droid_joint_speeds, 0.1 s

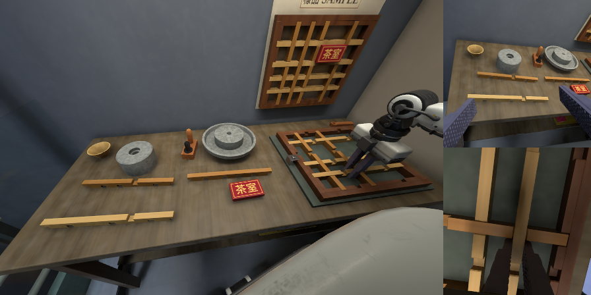R joints 96 112 -95 106 -93 91 101, 245 -591 829, -1 -2 -100, -95 30 0, 16. L joints -15 66 88 129 -52 101 27, 274 334 1132, 64 -54 -55, -39 -84 37, 128. Torso joints 271. Base. Head -26 42. Camera 145 -36 1247, 67 -32 -67, -43 -90 0

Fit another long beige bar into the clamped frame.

[-0.01, 0.01, 0.00, 0.03, -0.03, -0.01, 0.03, 0.77, 0.00, 0.00, 0.00, 0.00, 0.00, 0.00, 0.00, 0.00, 0.001, 0.000, 0.000, 0.00, 0.00, 0.00]
